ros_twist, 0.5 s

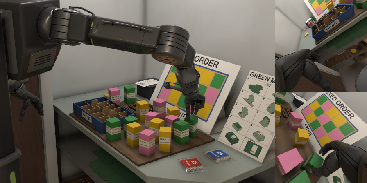R 486 -444 102, 0 0 -100, 100 3 0, 46, tips 13 10 104, 20 68 105, 6 69 105, -9 34 55, -18 33 50. L 240 155 54, -8 0 -100, -98 21 8, 81, tips 13 10 103, 18 -89 104, 3 -90 105, -11 -90 102, -24 -88 86. Base. Camera -823 -977 678, 81 48 -33, 51 -86 0

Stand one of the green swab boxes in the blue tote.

right_twist: {linear: {x: 0.000, y: -0.001, z: -0.017}, angular: {x: 0.00, y: 0.00, z: 0.00}}
right_gripper: {position: 0.038}
right_thumb: {thumb_x: 0.000, thumb_y: 0.004, thumb_z: 0.000}
right_index: {index_x: 0.000, index_y: -0.006, index_z: 0.000}
right_middle: {middle_x: 0.000, middle_y: -0.014, middle_z: 0.000}
right_ring: {ring_x: 0.000, ring_y: 0.000, ring_z: 0.000}
right_little: {little_x: 0.000, little_y: 0.000, little_z: 0.000}
left_twist: {linear: {x: 0.000, y: 0.000, z: 0.000}, angular: {x: 0.00, y: 0.00, z: 0.00}}
left_gripper: {position: 0.081}
left_thumb: {thumb_x: 0.000, thumb_y: 0.000, thumb_z: 0.000}
left_index: {index_x: 0.000, index_y: 0.000, index_z: 0.000}
left_middle: {middle_x: 0.000, middle_y: 0.000, middle_z: 0.000}
left_ring: {ring_x: 0.000, ring_y: 0.000, ring_z: 0.000}
left_little: {little_x: 0.000, little_y: 0.000, little_z: 0.000}
cmd_vel: {linear: {x: 0.000, y: 0.000}, angular: {z: 0.000}}
